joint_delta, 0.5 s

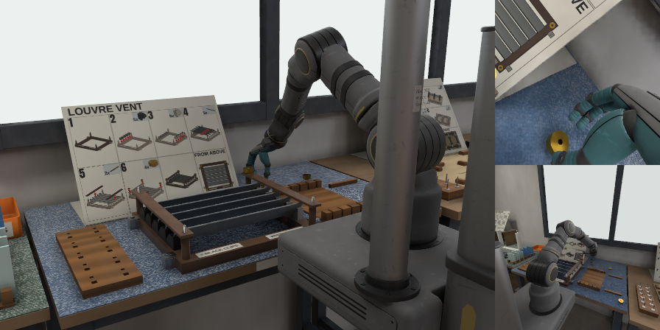R joints -7 49 -25 84 70 29 -72, 624 -61 38, 0 0 -100, 99 16 0, 38, tips 13 14 104, 21 65 105, 5 65 105. Torso joints 521. Base. Camera -466 625 421, 83 -49 -26, -51 -86 -1

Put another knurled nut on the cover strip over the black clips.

R523526532495531477456492t500505500i499496500m500495500 B500500500
